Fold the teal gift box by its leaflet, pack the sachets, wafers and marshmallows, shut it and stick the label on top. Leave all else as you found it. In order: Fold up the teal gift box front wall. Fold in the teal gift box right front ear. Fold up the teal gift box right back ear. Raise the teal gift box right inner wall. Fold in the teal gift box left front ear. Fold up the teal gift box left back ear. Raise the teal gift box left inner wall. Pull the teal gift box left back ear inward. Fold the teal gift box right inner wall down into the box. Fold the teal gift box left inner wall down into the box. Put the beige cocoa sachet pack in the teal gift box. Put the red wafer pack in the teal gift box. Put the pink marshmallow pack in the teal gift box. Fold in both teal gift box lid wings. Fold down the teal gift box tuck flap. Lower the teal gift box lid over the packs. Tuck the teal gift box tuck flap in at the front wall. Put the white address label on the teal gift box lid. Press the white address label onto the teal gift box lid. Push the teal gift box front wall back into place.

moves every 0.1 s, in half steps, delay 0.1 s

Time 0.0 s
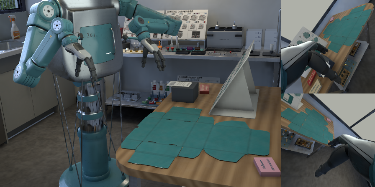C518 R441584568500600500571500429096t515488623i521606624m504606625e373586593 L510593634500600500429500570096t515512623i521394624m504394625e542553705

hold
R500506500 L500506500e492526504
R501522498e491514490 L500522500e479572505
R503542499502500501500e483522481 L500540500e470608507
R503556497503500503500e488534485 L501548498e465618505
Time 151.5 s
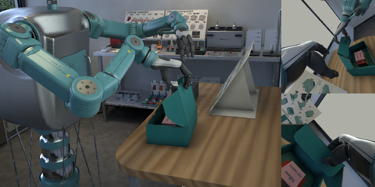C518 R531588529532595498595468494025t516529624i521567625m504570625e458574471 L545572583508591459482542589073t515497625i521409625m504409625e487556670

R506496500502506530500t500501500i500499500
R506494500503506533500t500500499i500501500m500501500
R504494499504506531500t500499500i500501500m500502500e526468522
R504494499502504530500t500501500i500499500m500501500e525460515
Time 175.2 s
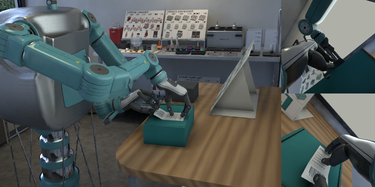C518 R530614533502600501596498471026t513526625i521567625m504566625e465566478 L510610539589538475464593511012t516473626i522447627m505445624e479599622

L456498510t500494497i499496499e466518512
Rt504508499 L454500510t500492497e462520512
Rt504514499 L466498505t501491497e471516509
Rt503517498 Lt500496500
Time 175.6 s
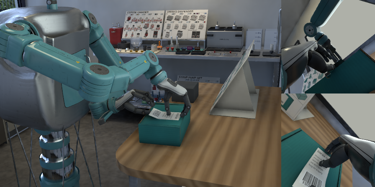C518 R529614533501600501596499471036t516516626i521567625m504566625e465566478 L502610541589537474464593510016t515471624i521439626m505440625e473603625

Rt503518498 L504502499500500500500
Rt503519497
Rt503521497 Lt500500501
Rt503522496
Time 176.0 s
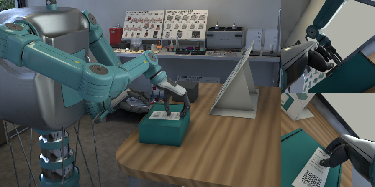C518 R529614534501600501596499472033t516518625i521567625m504566625e465566478 L500610541589537474464593510012t515467624i521440625m505440625e471603625

Rt503523496
Rt501514497 L507502498
Rt500511498m500502501 L508504496
Rt499509498i501502501
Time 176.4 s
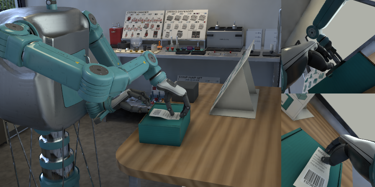C518 R529614534503600501596498471020t518531624i521565625m504566625e465566478 L500610541589537474464593510012t515467624i521440625m505440625e472603625

Rt499507499
Rt498506499 L506502500
Rt498504499i500503501
Rt498503499m500502501 L505502504
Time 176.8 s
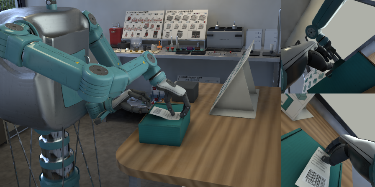C518 R529614534504600501596497471018t517532624i521565625m504566625e465566478 L501610541589537474464593510012t515467624i521440625m505440625e472603625

R503528492t497502500i500504501 L512502527
R503526492t497502500 L521502556
R503524492t496501500 L528502579e516472575
R501522492t496500500i501505501m500503501 L533500590e517462584
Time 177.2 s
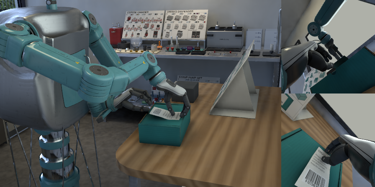C518 R529614534504600501596497471019t517532624i521565625m504566625e465566478 L503610547589537474464593510012t515467624i521440625m505440625e472602631

R489522496t496499500 L536492591e514454587
R475522500t496498500 L539480590t500503500i500497500m500497500e512446587
R465522503t496496501 L541468584502502505500t500508500i500492500m500491500e514432589
R460522505t498494501 L543460578506508508500t500514500i500487500m500486500
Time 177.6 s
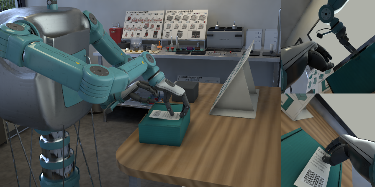C518 R528614534505600500596495471021t515533623i522570626m504569626e465567477 L510608567589538474464593510013t515467624i521439625m505439625e476592650

R459524507t499493501i499498499m499496500 L542464574510514514500t500517500i500483500m500484500
R459522507t499492502i499497499m499495500 L540472569512518519500t500517500i500483500m500484500
R461516508t499491502i499496499m500494500 L538476566514520522500i500489500
R468506508t500493501m500497499 L537478566515520524500
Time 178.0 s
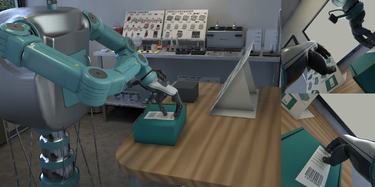C518 R521614535506600499595494471023t514533623i521570626m504572626e463568476 L519601583581549468456587520048t515484625i521421625m505422625e477571670

R479482505t501500500i500496499m501497499e505488498 L533478562514518522500
R487458495501498503500t501503499 L528482554511516518500
R482446466500490500500t501496501i500505501m500507500 L516488533507510511500
R467450436499480497500t501477502i500522502m500520501 L504498512502504505500
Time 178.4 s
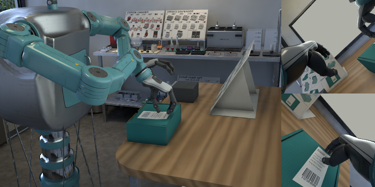C518 R516610536504600500596496471022t514530623i521566625m504568625e464566475 L525596596568564463447577535059t515491624i521416625m505416625e468548684

R460450419499476497500t501466501i500531500m500523501
R459450416499476497500t500470500i500526499m500524500e444462398
R457450417499474497500m500514499e433458401
R458450420499474497500t500493499e422460407 L500500500
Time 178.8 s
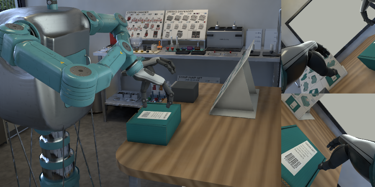C518 R509599520506600500599494487077t515501625i521594626m504592626e455560455 L526596597566566463446575537060t515491624i521416625m505416625e467546685

R462456426501478498500e419464421
R468464438501482498500
R481478464
R494492487500496500500
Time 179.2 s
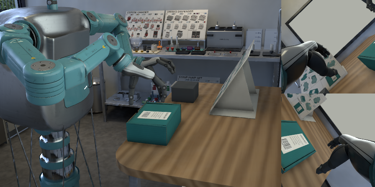C518 R500589505509600501600491504090t515495624i521599625m504599625e438553438 L526596597566566463446575537060t515491624i521416625m505416625e467546685

hold
hold
hold
hold
L498500499
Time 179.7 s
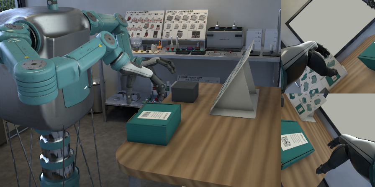C518 R500588503509600501599491506090t515494624i521599625m504599625e436552437 L526596597566566463446575537060t515491624i521416625m505416625e467546685

L496500501
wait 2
L500500500
hold
R501502504500502500500t500503500i500497500m500498500
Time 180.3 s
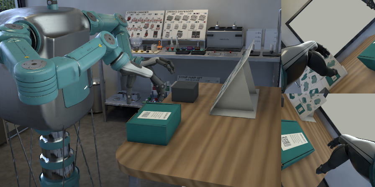C518 R500588503509600501599491506090t515494624i521599625m504599625e436552437 L525596597566566463446575537060t515491624i521416625m505416625e467546685

R502514530499510502500t500508500i500492500m500492500
R506526561499518504500t500512500i500488500m500488500
R509534584501524504500t500511500i500489500m500488500
R508540592501526503500t500511500i500489500m500488500
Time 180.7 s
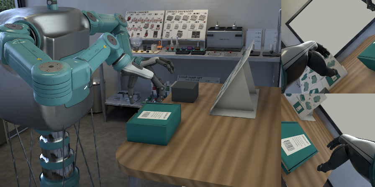C518 R501592512507600500600493496071t515504625i521589625m504590625e444555443 L525596597566566463446575537060t515491624i521416625m505416625e467546685

R507540596501528503500t500511500i500488500m500488500e578534605
R507542596499528504500t500510500i500488500m500488500e568530610
R507548591499526504500t500510500i500488500m500488500e551534611
R504554580501524503500t500509500i500493500m500494500e532538598
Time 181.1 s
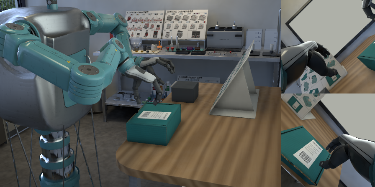C518 R502601533504600499597496476044t515516625i521575626m504575626e460562464 L525596597566566463446575537060t515491624i521416625m505416625e467545685

R502558549502514501500t500509500i500494500m500494500
R502558518500504500500t500501499m500498499
R501548503t500504499i500493499m500495499
R500536500t500503500i500499500m500498500
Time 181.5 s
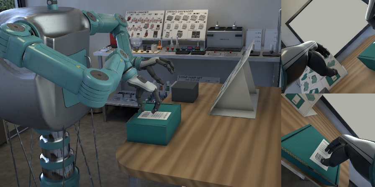C518 R503613541503600499594497467029t515524624i521568626m504568625e464570478 L525596597566566463446575537060t515491624i521416625m505416625e467546685

R500520500t500504500i500498500m500499500
Rt501507499i500497499m500499500
Rt501507499i500496499m500498499
hold
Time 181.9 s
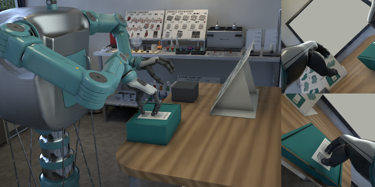C518 R503615542503600500594497467025t514526624i521565625m504566625e463571478 L525596597566566463446575537060t515491624i521416625m505416625e467545685

hold
R513516492t502506499m500499500
R526516486
R534516482t502507499
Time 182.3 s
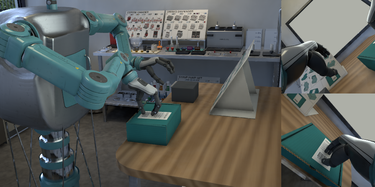C518 R504615542503600500595498468023t514525624i521562624m504564624e463571478 L525596597566566463446575537060t515491624i521416625m505416625e467546685

R536516483t501502501i500505501m500503501
R536516483e502492494
R524518485t501504500m500502501
Rt502511499
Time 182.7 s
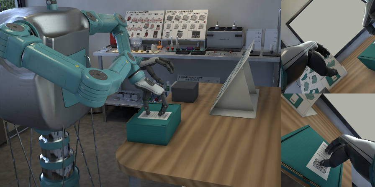C518 R510614540502600500595498468035t514516626i521566625m504567625e463569477 L525596597566566463446575537060t515491624i521416625m505416625e467546685

Rt502516498
R503502499500500500500t502518498
Rt502520497m500501500
Rt501509498i501502500
